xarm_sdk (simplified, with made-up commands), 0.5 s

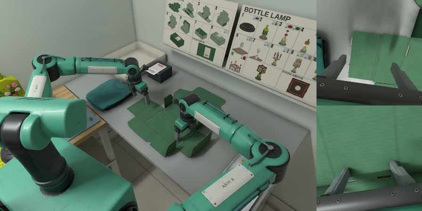R 600 -44 16, 3 14 -99, 98 -18 0, 90. L 656 255 59, 10 -7 -99, -20 -98 5, 100. Base. Camera -18 -377 837, 58 45 -67, 57 -82 -5
right.set_servo_cartesian([599.7, -43.6, 15.8, 179.9, -8.0, 79.4])
right.set_gripper_position(695)
left.set_servo_cartesian([656.3, 254.5, 59.0, 177.2, -6.3, -11.2])
left.set_gripper_position(769)
base.move(0.0, 0.0, 0.0)

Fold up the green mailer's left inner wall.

right.set_servo_cartesian([598.9, -43.2, 0.4, 179.8, -8.2, 79.2])
right.set_gripper_position(696)
left.set_servo_cartesian([657.3, 253.4, 10.8, 177.1, -6.2, -11.2])
base.move(0.0, -0.1, 0.0)
